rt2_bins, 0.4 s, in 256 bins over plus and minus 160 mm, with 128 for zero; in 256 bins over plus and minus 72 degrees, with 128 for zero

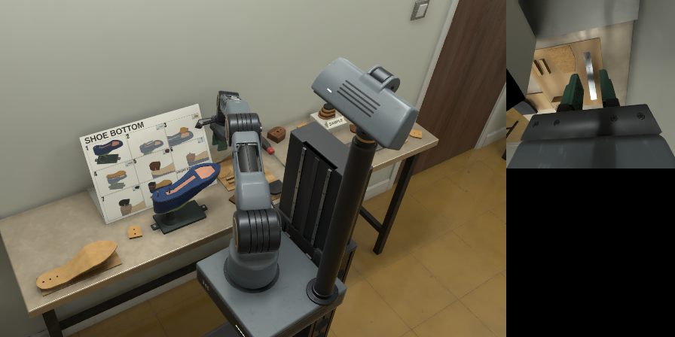R -193 -549 91, 13 -1 -99, -5 -100 0, 29. Base. Camera 639 658 1293, -48 -57 -67, -81 59 7

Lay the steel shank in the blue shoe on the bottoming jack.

0 138 131 100 128 128 127 177 128 128 128
